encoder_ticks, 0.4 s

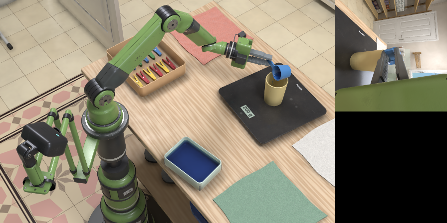R joints -42 51 95 -143 70 36, 566 278 1019, 98 -9 -15, 16 10 98, 17. Camera 450 -1051 2369, -13 61 -78, 99 16 -4
1572,2633,3125,425,2849,2458,17

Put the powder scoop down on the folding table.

1570,2656,3136,358,2925,2508,0
